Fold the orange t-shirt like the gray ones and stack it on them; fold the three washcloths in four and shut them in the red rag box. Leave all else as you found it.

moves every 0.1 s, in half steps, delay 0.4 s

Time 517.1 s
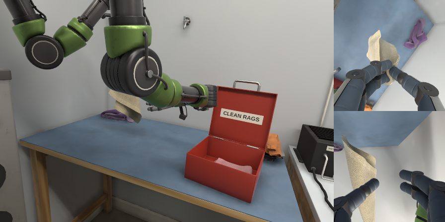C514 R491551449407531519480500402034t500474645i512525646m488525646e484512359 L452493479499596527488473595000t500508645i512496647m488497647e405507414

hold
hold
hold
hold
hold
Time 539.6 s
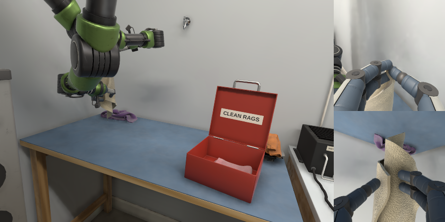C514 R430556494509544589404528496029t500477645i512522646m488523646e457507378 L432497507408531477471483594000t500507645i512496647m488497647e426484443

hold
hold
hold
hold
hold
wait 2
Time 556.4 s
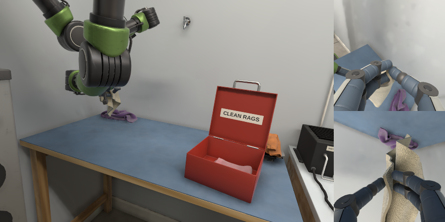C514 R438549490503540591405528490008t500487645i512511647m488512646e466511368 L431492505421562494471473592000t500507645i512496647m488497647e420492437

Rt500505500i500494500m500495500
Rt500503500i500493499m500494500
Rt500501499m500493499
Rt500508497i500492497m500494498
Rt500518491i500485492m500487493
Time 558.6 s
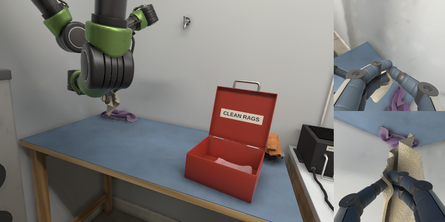C514 R441546488500538593405529488000t500491645i512505648m488504647e471512362 L431491504426567497471472591000t500507645i512496647m488497647e419494435

R535480476509472482500 L497492486514516473500
R537480475506472481500 L497492484512516474500
R537480475506474481500 L497494484512516474500
R540478476504476480500 L497496484511516477500
R540480476504476480500 L497498484511516477500
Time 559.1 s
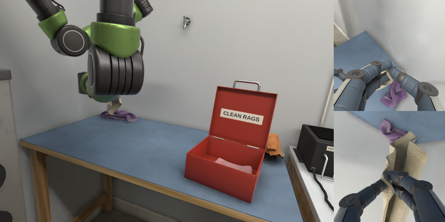C514 R447542484488532594411537475000t500491645i512505648m488504647e478513351 L431490502437577509474468591000t500507645i512496647m488497647e415497431

R540480478501478479500 L498500483509516478500
R541480475500478478500 L498502481508516480500
R544480476498480479500 L499504480506516481500
R544480476498482477500 L499508480505516482500
R544480476496482478500 L501510479505516482500
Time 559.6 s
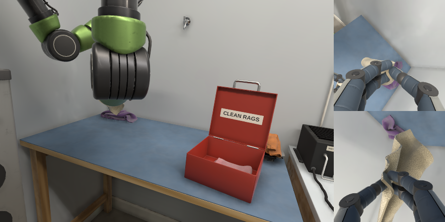C514 R454538480475532591422550461000t500492645i512505648m488504647e481512341 L431489500453586521478465591000t500507645i512496647m488497647e410502426

R544480476495484476500 L501512479504516485500
R546482475493484477500 L503514479502516486500
R546482475490486476500 L505516478502516486500
R547486477488488475500 L505520478500516487500
R547486477488488475500 L507522477498516487500
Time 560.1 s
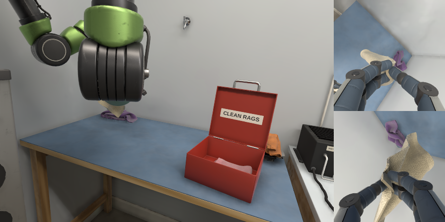C514 R463535475468538587437560451000t500492645i512505648m488504647e479511333 L431491496467590530484464592000t500507645i512496647m488497647e404506420

R547486477488488475500 L508524476497516490500
R547488477485488474500 L510526475497516490500
R547490477483488475500 L510530475496516491500
R547492477481490474500 L512534474496516491500
R547496477479490475500 L514538473494516492500
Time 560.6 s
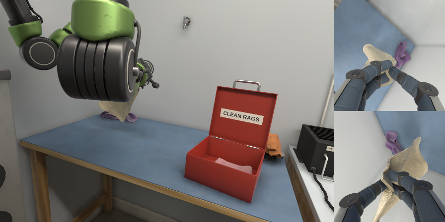C514 R472532471468550580453565441000t500492645i512505648m488504647e475510329 L433495493479592533491465593000t500507645i512496647m488497647e398509415

R545498478477490476500 L514540473492514493500
R546498480477490476500 L516542474490514494500
R544498481474490475500 L516542474490514494500
R544498481473490476500 L518542473489516492500
R543498479471492476500 L520542472489514492500
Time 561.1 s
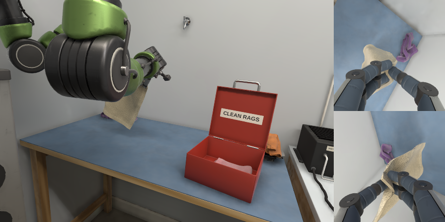C514 R482531466472565571469564429000t500492645i512505648m488504647e472510331 L436502488488594532500468595000t500507645i512496647m488497647e392511410

R541496480471492476500 L521542474489514492500
R540498481469492477500 L521542474489514492500
R539496483469492477500 L521540474489514492500
R539498483467492478500 L523538473489512492500
R537498484465494479500 L523538473489512492500
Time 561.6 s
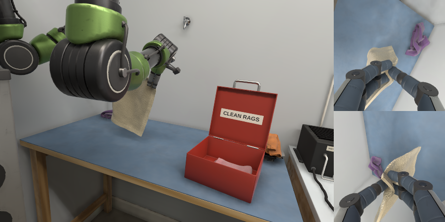C514 R491531463479580556484554417000t500492645i512505648m488504647e472512337 L440511483495596526508474596000t500507645i512496647m488497647e387512405

R534498483464494482500 L524536475488512490500
R532496484464496482500 L524536475488512490500
R532496484465498484500 L522536476489510492500
R531496485467498487500 L522534476490510494500
R529498486471500490500 L523532478490508494500
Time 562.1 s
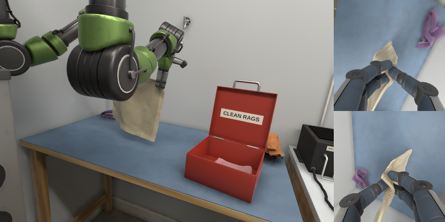C514 R499532459490593536496535407000t500493645i512505648m488504647e476513347 L445519478502598519515481597000t500507645i512496647m488497647e384512403

R527498487476502492500 L521530479491508495500
R525498488479504493500 L522528481492508497500
R523498487484504494500 L522526481493508499500
R521498488489504496500 L518522482494506501500
R515498490495504498500 L512516488
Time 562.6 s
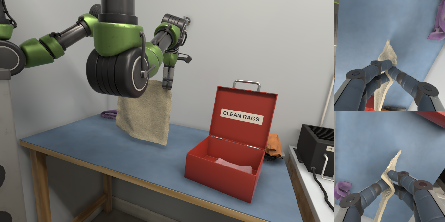C514 R506531456499599514500514401000t500493645i512505648m488504647e479513357 L450526473508599511521487597000t500507645i512496647m488497647e382513401

hold
L502502495498502501500
hold
hold
hold
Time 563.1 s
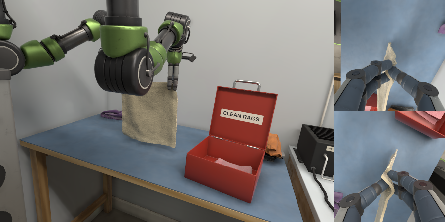C514 R510531454502600505497505400000t500493645i512505648m488504647e481513360 L454531470509599507525491596000t500507645i512496647m488497647e382513401

hold
hold
hold
L498500501
hold
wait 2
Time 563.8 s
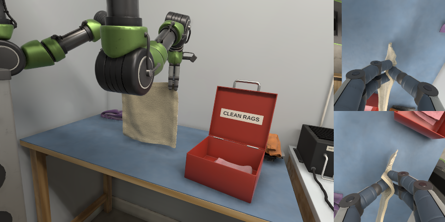C514 R511531453502600505497505400000t500493645i512505648m488504647e481513360 L454531470508599506526492596000t500507645i512496647m488497647e383513401

L499498498
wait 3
R495500489 L495496489
R492500479 L492492479
R487504460 L487494460
R483508442 L481498443
